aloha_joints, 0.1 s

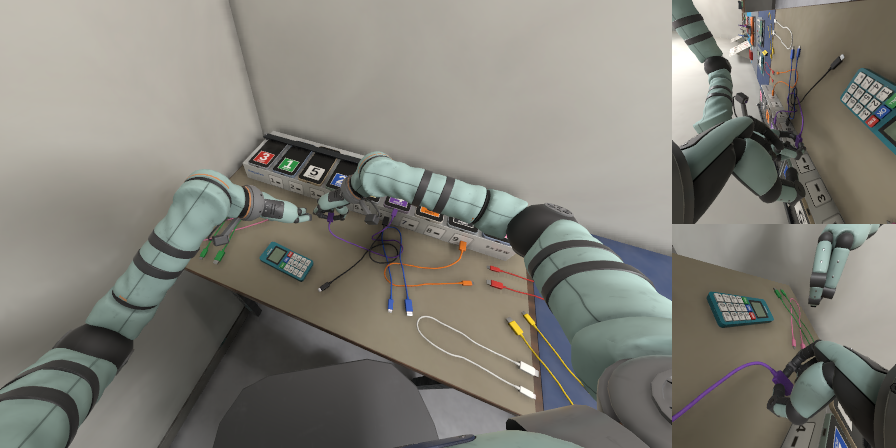R joints 61 43 -57 93 90 -62 -5, 526 -66 819, 10 -4 -99, 27 96 -1, 5, tips 15 28 90, 15 52 91, 6 38 53. L joints 41 26 -26 110 83 -83 -47, 502 24 889, 60 -21 -77, 32 95 0, 18, tips 14 -18 91, 14 -60 92, 5 -37 63. Torso joints 217. Base. Head -9 46. Camera 153 -13 1329, 57 -10 -82, -15 -99 2
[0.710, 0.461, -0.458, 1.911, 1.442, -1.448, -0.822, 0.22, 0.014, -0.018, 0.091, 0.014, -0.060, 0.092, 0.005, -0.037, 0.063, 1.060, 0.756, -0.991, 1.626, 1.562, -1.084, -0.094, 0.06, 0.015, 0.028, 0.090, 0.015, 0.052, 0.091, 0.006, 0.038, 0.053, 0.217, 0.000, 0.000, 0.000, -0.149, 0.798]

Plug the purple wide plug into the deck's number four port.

[0.722, 0.359, -0.483, 1.717, 1.469, -1.342, -1.170, 0.22, 0.013, -0.018, 0.091, 0.014, -0.060, 0.092, 0.005, -0.037, 0.063, 1.052, 0.733, -1.002, 1.613, 1.379, -1.057, 0.154, 0.00, 0.016, 0.034, 0.087, 0.016, 0.045, 0.088, 0.006, 0.037, 0.053, 0.217, 0.000, 0.000, 0.000, -0.149, 0.798]
